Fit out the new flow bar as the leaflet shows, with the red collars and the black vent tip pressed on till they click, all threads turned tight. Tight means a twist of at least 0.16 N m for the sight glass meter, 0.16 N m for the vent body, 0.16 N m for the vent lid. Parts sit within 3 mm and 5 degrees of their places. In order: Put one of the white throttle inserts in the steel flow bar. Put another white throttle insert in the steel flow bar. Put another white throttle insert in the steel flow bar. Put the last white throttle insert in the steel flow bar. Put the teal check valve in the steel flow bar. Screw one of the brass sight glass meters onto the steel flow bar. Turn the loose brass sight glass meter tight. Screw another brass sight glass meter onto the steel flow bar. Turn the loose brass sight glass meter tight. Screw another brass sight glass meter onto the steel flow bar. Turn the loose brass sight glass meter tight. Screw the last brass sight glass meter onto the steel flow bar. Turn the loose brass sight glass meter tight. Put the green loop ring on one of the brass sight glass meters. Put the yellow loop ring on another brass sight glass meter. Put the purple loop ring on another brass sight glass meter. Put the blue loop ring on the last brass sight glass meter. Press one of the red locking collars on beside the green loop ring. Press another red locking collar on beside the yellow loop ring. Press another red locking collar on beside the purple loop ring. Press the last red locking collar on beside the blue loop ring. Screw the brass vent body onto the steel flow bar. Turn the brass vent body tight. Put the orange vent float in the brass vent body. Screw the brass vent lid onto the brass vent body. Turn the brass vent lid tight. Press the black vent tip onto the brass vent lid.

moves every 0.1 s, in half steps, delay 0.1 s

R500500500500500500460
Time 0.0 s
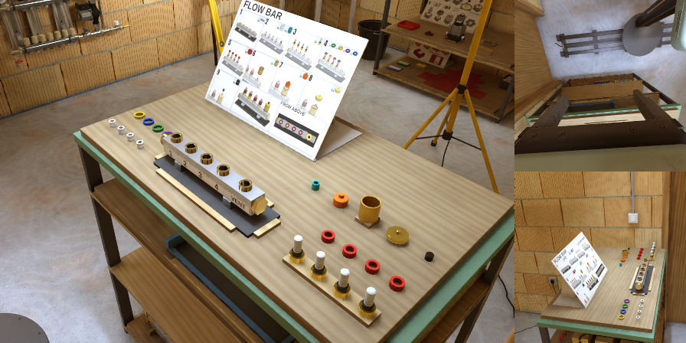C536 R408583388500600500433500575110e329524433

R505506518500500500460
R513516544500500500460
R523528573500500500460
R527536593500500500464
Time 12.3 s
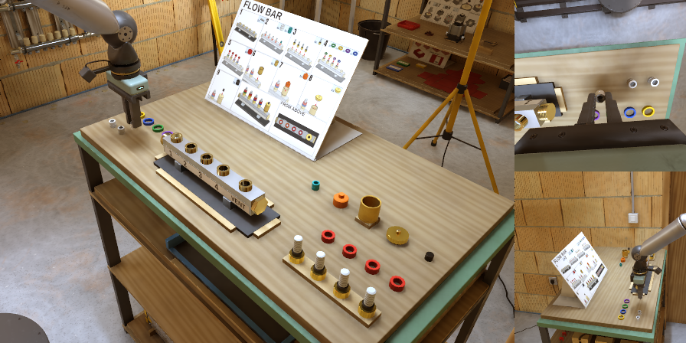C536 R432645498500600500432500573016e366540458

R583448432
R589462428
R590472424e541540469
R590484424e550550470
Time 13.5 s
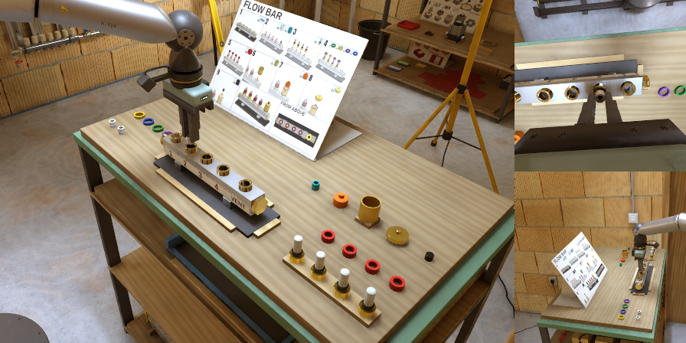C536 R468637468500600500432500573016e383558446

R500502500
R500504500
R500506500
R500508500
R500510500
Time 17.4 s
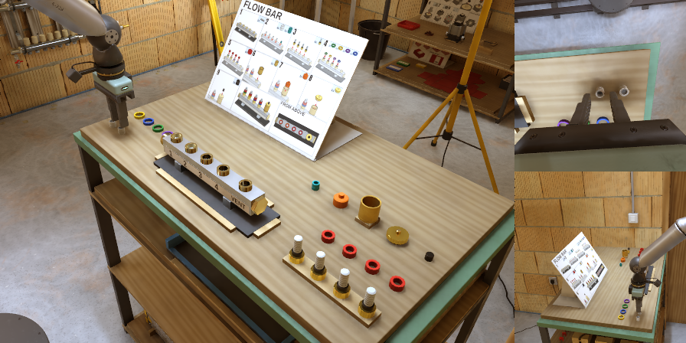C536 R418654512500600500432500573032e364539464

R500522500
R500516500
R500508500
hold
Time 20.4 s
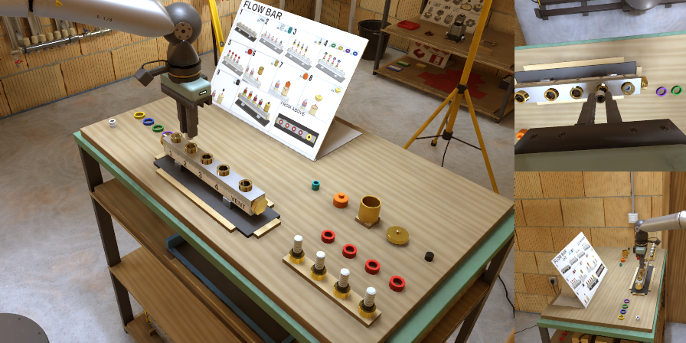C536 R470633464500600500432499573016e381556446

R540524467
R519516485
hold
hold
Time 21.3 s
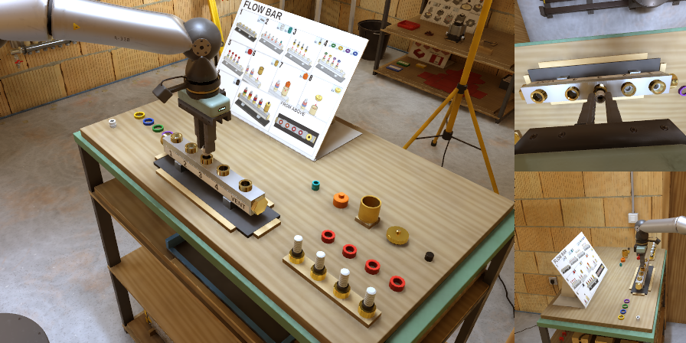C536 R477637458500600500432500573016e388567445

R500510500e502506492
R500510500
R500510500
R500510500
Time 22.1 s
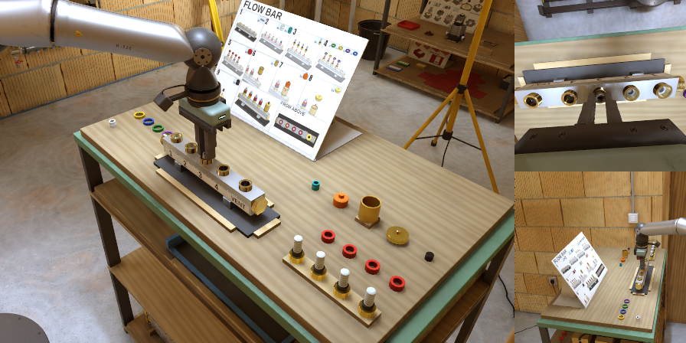C536 R477641458500600500432500573016e389568444

hold
R500500500500500500510
hold
hold
hold
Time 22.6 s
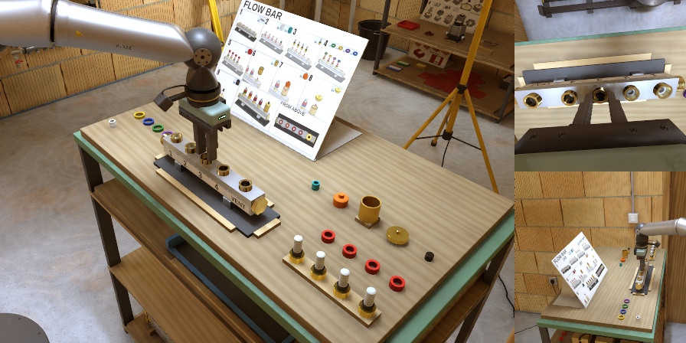C536 R477641458500600500432500573026e389568444

R497490503
R489468509
R473454525
R449460549
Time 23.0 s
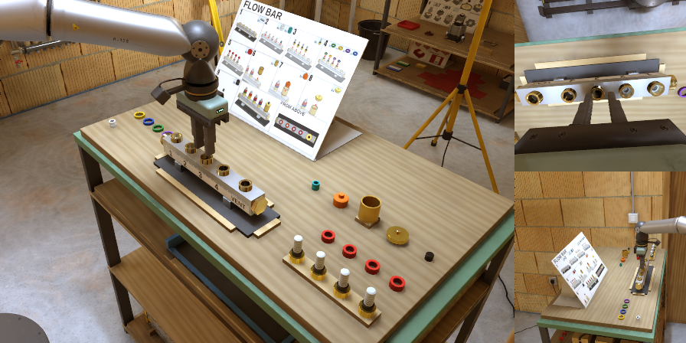C536 R476637459500600500432500573026e388566444

R428474567500500500506
R417488574
R417502576
R416510578
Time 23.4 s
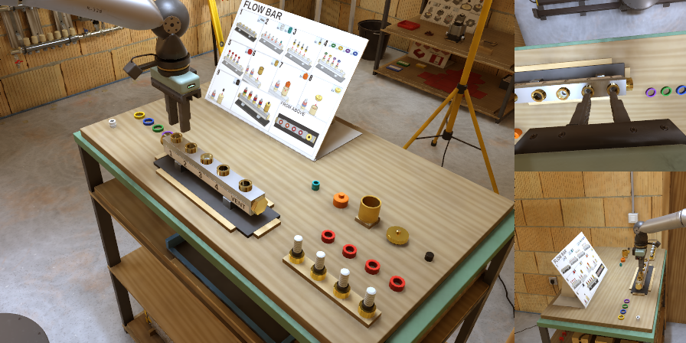C536 R460632474501600500432500573032e377551447

R416514578e460460521
R417520576
R419524575
R418526577
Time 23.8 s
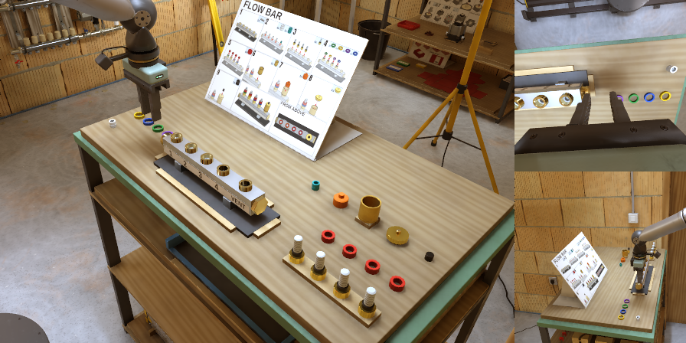C536 R441636491501600500432500574032e368542453

R418530577
R419534575
R420538571
R423542570
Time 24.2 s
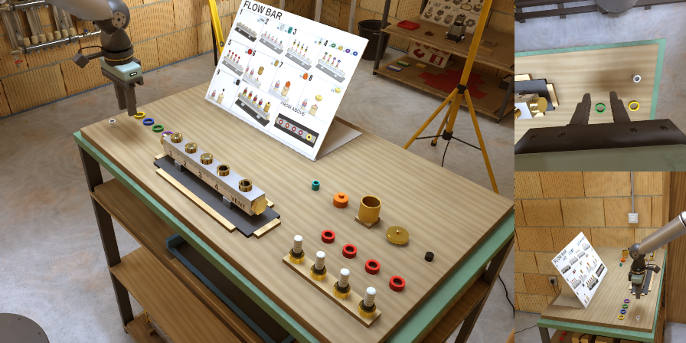C536 R423643508500600500432500574032e362538460

R434544561e499504529
R452542543
R471534524
R488516511
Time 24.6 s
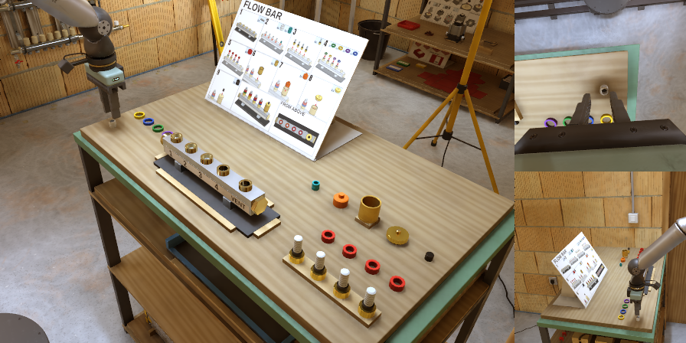C536 R411652519500600500432500574032e361538467

R497504501
hold
hold
R502512501
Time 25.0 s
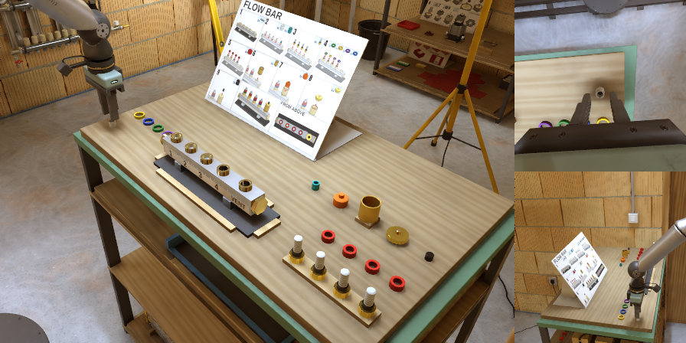C536 R410654520500600500432500573032e361538468

R502522501
R502522501
R500516500
R500510500
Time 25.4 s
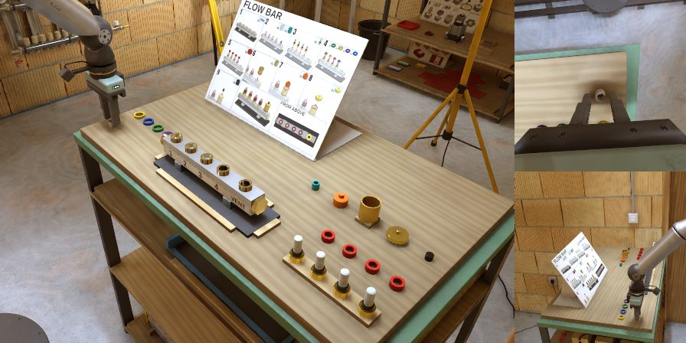C536 R410657520500600500432500574032e363540469

hold
hold
R500498500500500500468
hold
hold
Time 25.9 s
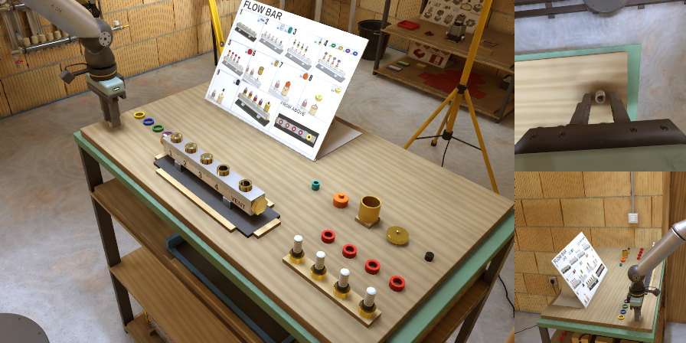C536 R410658520500600500432500574026e364540469

hold
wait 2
R503468503
R504432506
R506406506
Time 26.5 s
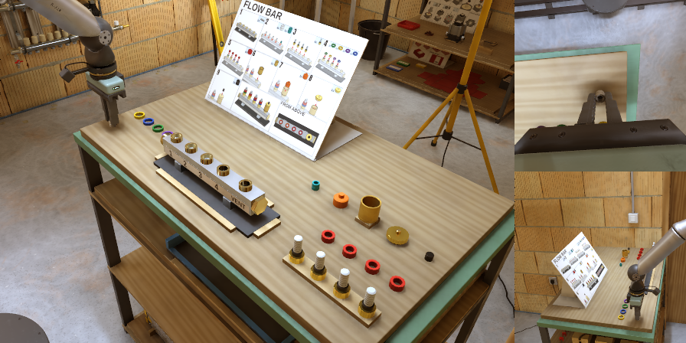C536 R410658520500600500432500574016e363539469

R511398510
R511416510499500502500
R508446507
R505476504
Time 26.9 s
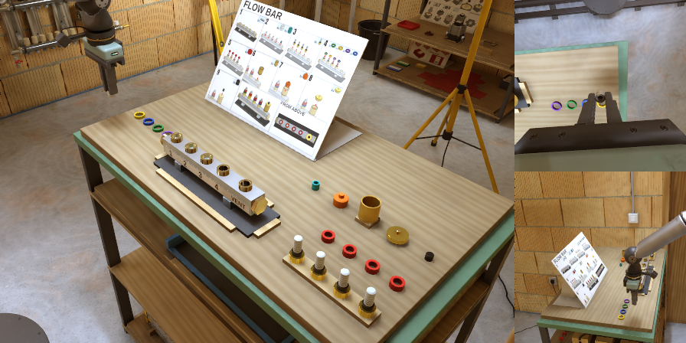C536 R412635522500600500432500574016e355534466

hold
hold
hold
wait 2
B500495500
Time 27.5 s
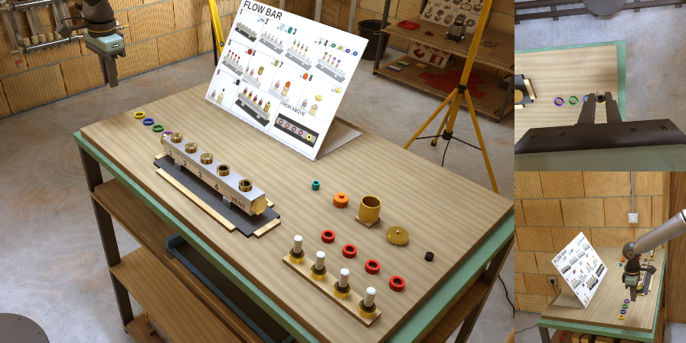C536 R413632522500600500432500573016e355534466

B500487500
B500478500
R501500498 B501469500
B501461500
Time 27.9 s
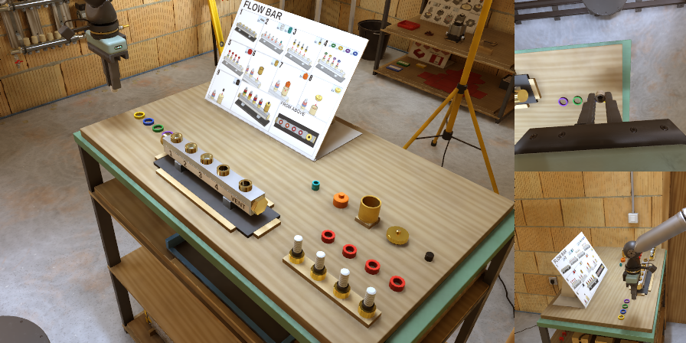C536 R416632519500600500432500573016e358534462

B500454500
B501448500
B501442500
B501437500
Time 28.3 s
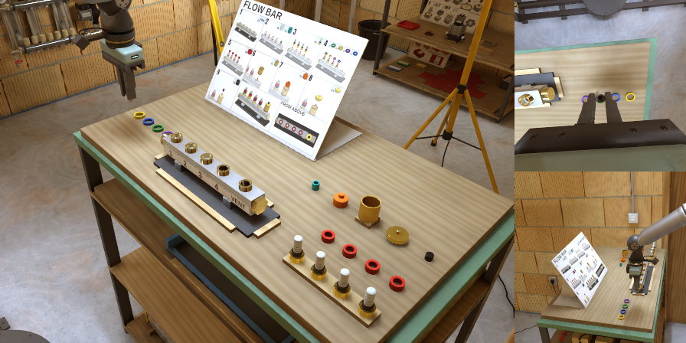C536 R430632504500600500432500574016e371534448

B501434500
B501433500
B501432500
B501432500
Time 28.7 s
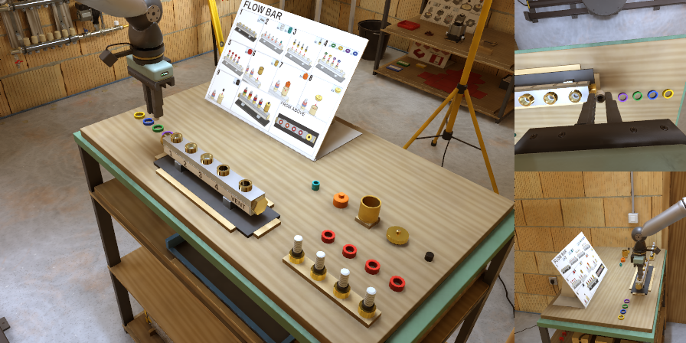C536 R449632483500600500432500574016e391534427

B501433500
B501436500
B501440500
B500445500
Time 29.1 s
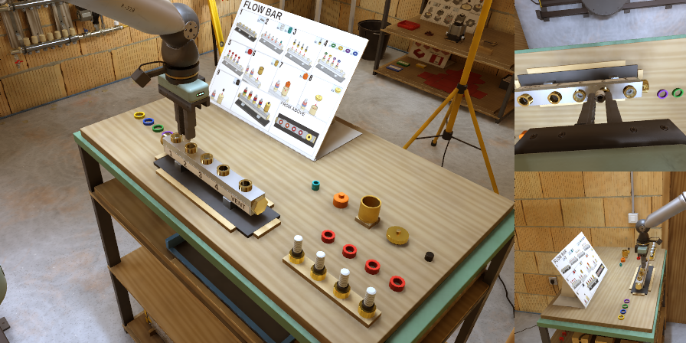C536 R469632461500600500432500574016e411534405

B501450500
B501457500
B500465500
B500474500
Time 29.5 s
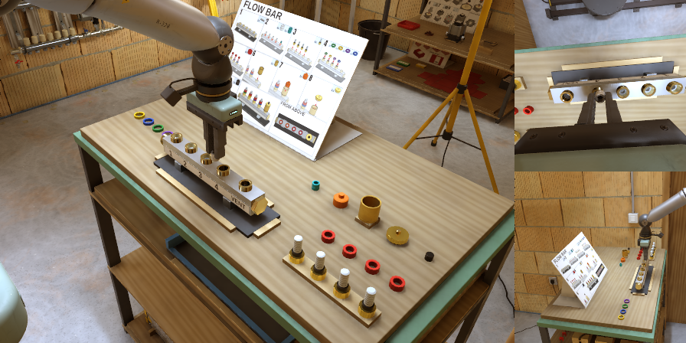C536 R485633445499600500432500574016e426534388

B500482500
B501491500
hold
hold
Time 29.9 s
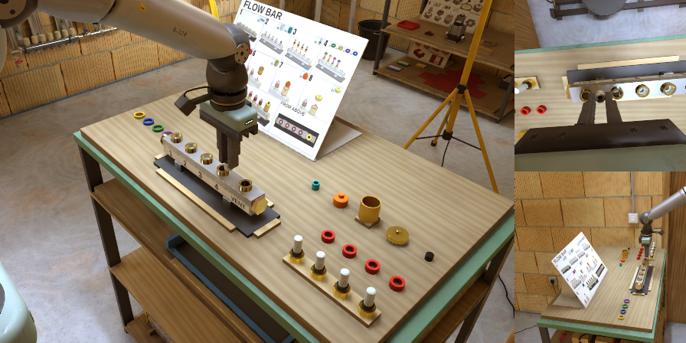C536 R490632438500600500432500574016e432534382

hold
hold
hold
R499500504
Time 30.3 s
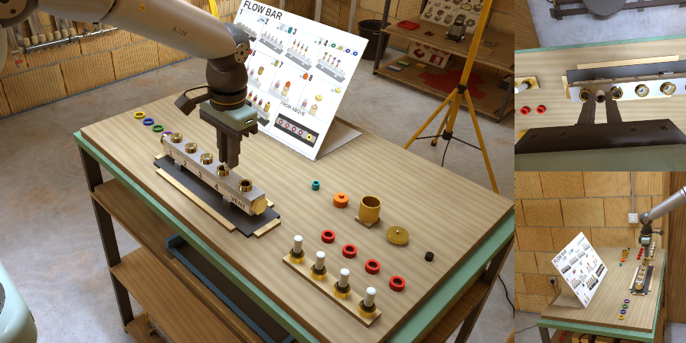C536 R490632439500600500432500573016e432534382

R493506521
R486514537
R485518541
R489518534
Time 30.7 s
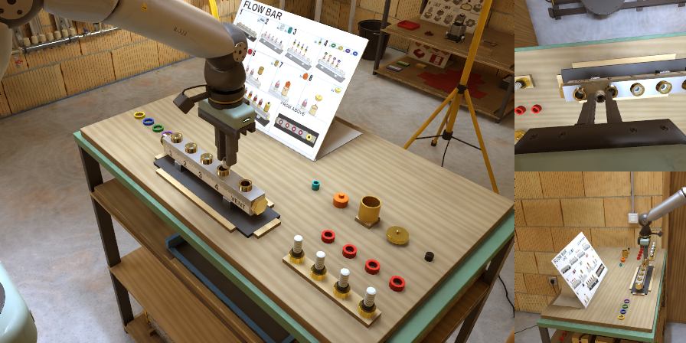C536 R488634443500600500432500573016e433535385

R494510517
R497504503
R498500499
hold
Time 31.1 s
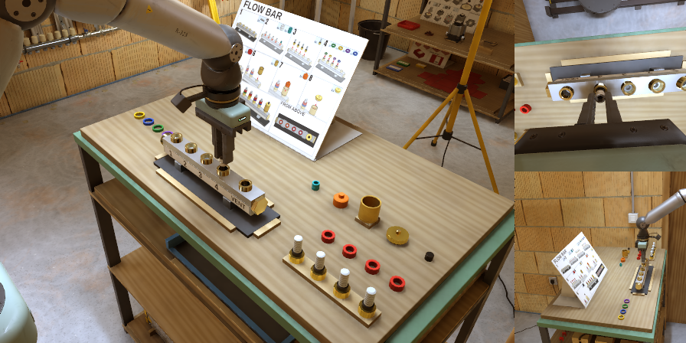C536 R487636447500600500432500574016e434536387

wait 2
R500502500
R500506500
R500510500
R500510500
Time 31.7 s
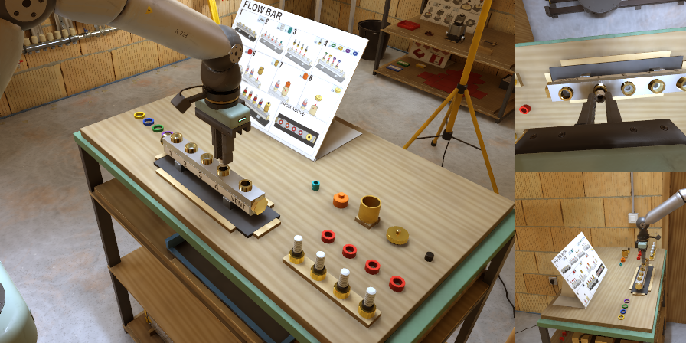C536 R487637448500600500432500574016e434536387

R500510500
R500510500
R500510500
R500510500
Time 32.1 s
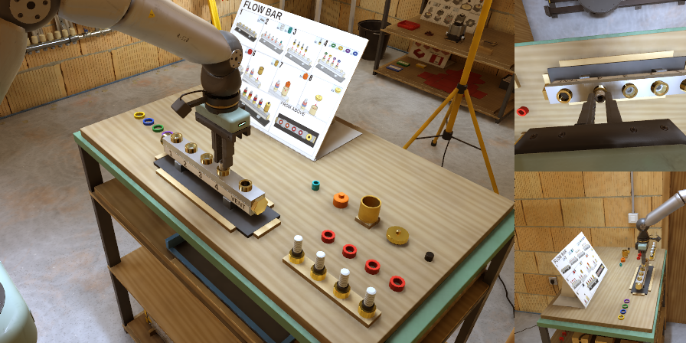C536 R487639448500600500432500574016e435537388

R500512500
hold
hold
hold
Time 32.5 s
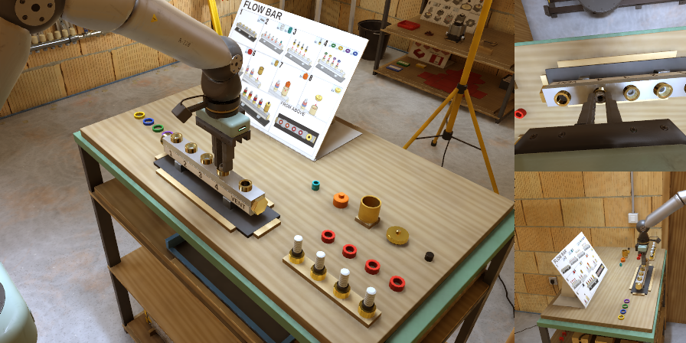C536 R487641448500600500432500574016e436537388

R500500500500500500510
hold
hold
hold
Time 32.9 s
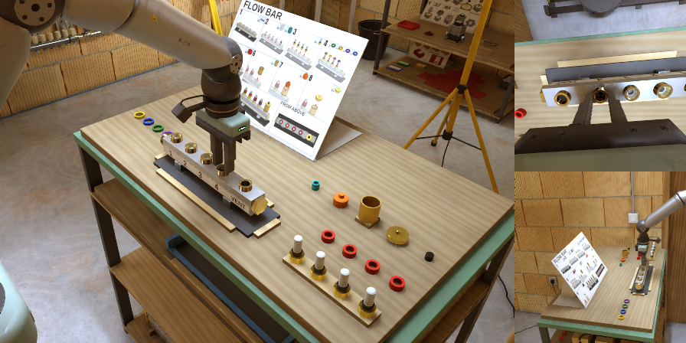C536 R487641447500600500432500574026e435537388

R504492501
R514474502
R534464507
R566476511
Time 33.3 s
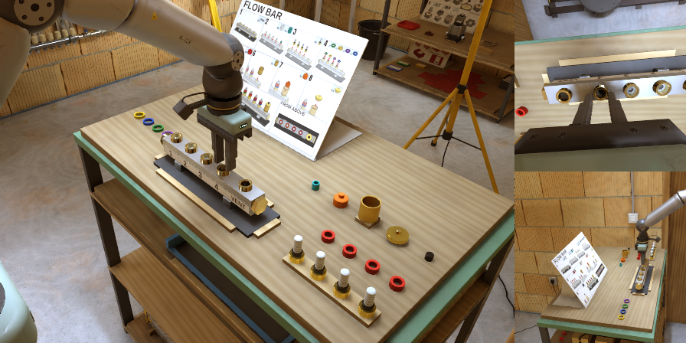C536 R488639448500600500432500574026e435537388

R592496515500500500506
R603514519
R605526519
R608538518
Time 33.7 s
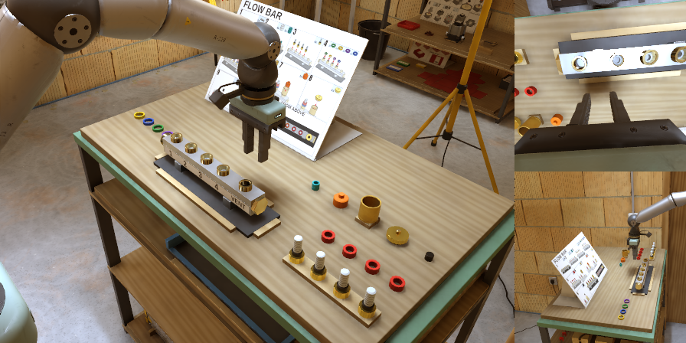C536 R506636451499600500432500573032e445546392

R604544517
R598550517
R583554516
R558550510
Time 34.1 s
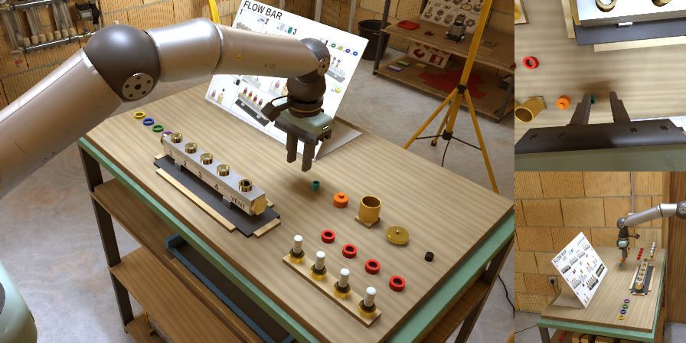C536 R529645455499600500432500573032e460567400

R532538506
R512518502
hold
R500498500
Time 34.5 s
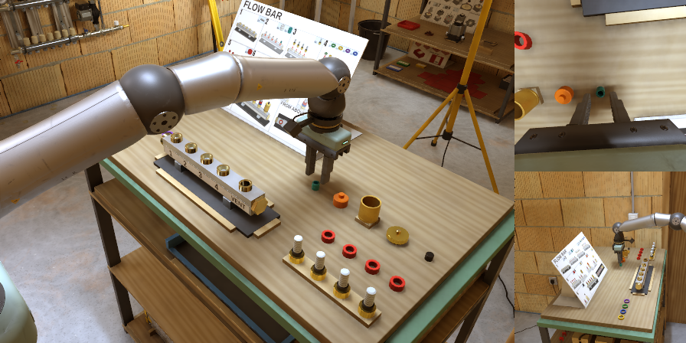C536 R537654456499600500432500574032e464580404

hold
R499504502
R497514501
R497524501
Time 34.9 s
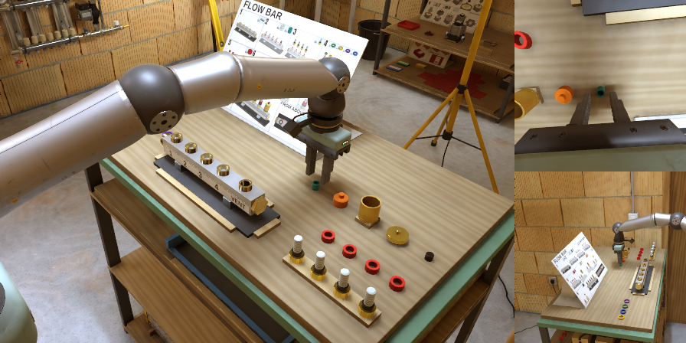C536 R537654456500600500432500574032e464580404

R500522500
R500514500
R500506500
R500502500
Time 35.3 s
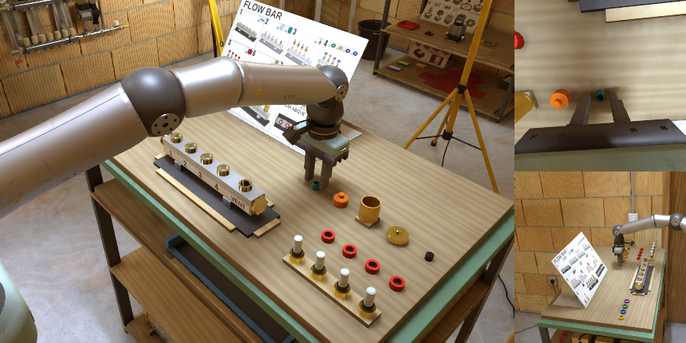C536 R537658456500600500432500573032e465581404

R500500500500500500468
hold
hold
hold
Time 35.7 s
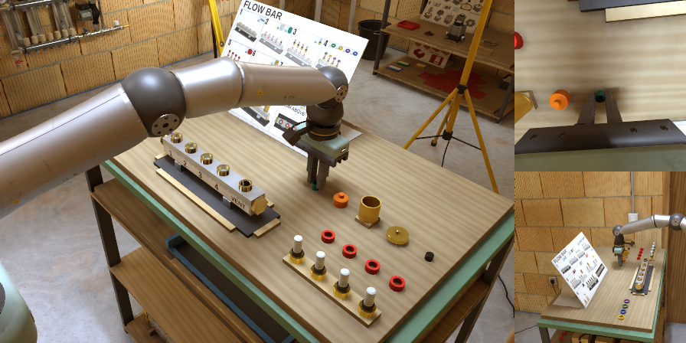C536 R537658456500600500432500573016e465581404

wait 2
R493466496
R480432489e487446477
R454414474
R431416459
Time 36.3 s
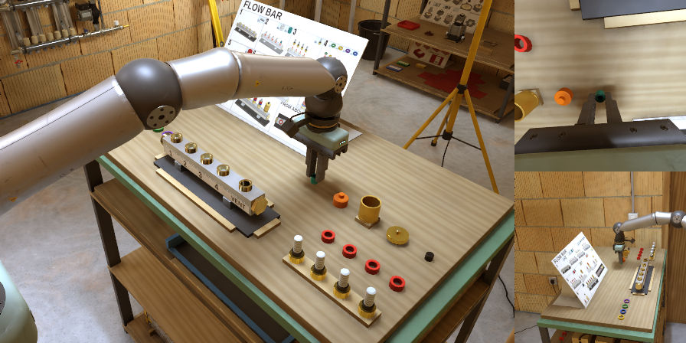C536 R535651455500600500432500573016e463575402

R411426450
R400444445
R395464441
R397482441
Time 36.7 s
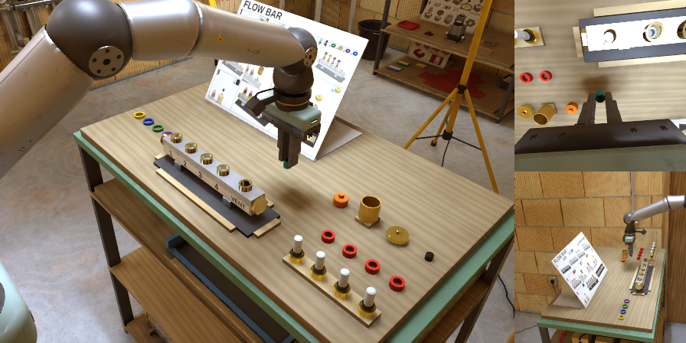C536 R517635445501600500432500573016e450550390

R420506455
R450522473
R478520489
R493508496
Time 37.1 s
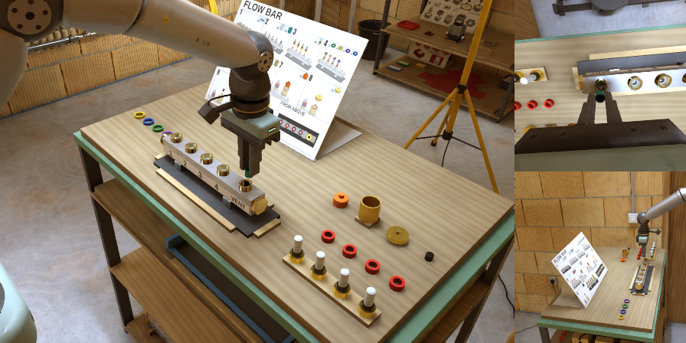C536 R499635436500600500432500573016e437537382

hold
hold
hold
R502504501
R502506501
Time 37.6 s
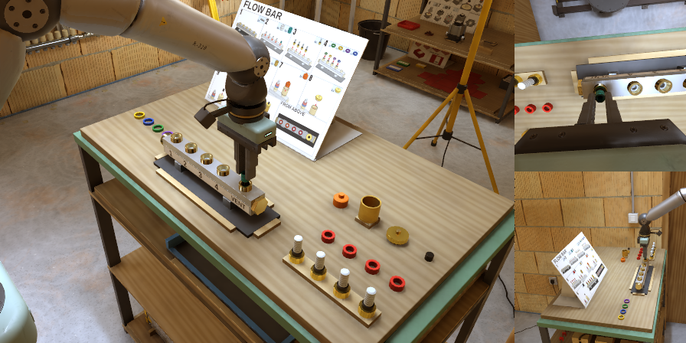C536 R498636435500600500432500573016e437537382

R502508501
R500510500
R500510500
R500510500
